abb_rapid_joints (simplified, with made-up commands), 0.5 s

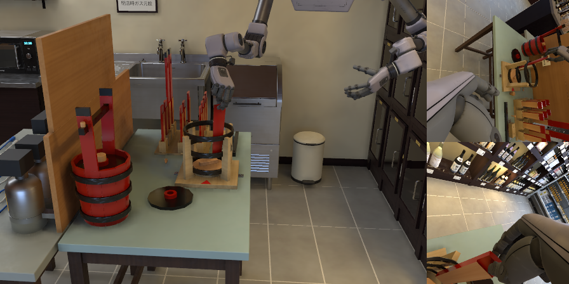R joints 31 5 77 20 -77 -53, 628 -280 313, 11 -23 -97, 68 73 -10, 3, tips 15 39 124, 21 57 125, 5 56 125, -12 43 56, -28 40 50. L joints -28 40 128 90 -60 55, 278 163 363, -30 -95 -8, -72 17 67, 96, tips 15 12 123, 26 -105 124, 5 -106 125, -16 -106 122, -40 -102 103. Torso joints 785. Base. Camera 2154 190 795, -89 -29 -37, -31 95 0
T_ROB_R: MoveAbsJ [30.5,4.9,76.9,20.3,-77.4,-52.7], v10, fine, tool0;
T_ROB_R: g_MoveTo 2.9;
T_ROB_R: Set_thumb [15.2,38.8,123.9];
T_ROB_R: Set_index [21.3,57.0,125.5];
T_ROB_R: Set_middle [5.0,56.4,124.9];
T_ROB_R: Set_ring [-11.8,42.9,55.7];
T_ROB_R: Set_little [-27.7,40.1,50.4];
T_ROB_L: MoveAbsJ [-28.0,40.0,128.0,89.7,-60.0,55.1], v10, fine, tool0;
T_ROB_L: g_MoveTo 96.0;
T_ROB_L: Set_thumb [15.1,12.0,123.1];
T_ROB_L: Set_index [25.9,-105.5,124.4];
T_ROB_L: Set_middle [5.0,-106.2,125.3];
T_ROB_L: Set_ring [-16.1,-106.3,121.7];
T_ROB_L: Set_little [-39.7,-102.1,103.2];
Set_torso [785.4];
Set_base [0.0,0.0,0.0];

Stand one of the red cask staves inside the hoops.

T_ROB_R: MoveAbsJ [28.3,5.3,68.9,22.6,-67.1,-57.0], v150, fine, tool0;
T_ROB_R: g_MoveTo 0.0;
T_ROB_R: Set_thumb [20.3,74.9,103.9];
T_ROB_R: Set_index [19.3,34.0,114.5];
T_ROB_R: Set_middle [5.0,38.4,114.9];
T_ROB_R: Set_ring [-11.7,43.0,55.8];
T_ROB_R: Set_little [-27.5,40.2,50.3];
T_ROB_L: Set_thumb [15.0,12.0,123.1];
T_ROB_L: Set_index [25.9,-105.4,124.4];
Set_base [0.2,0.1,0.0];
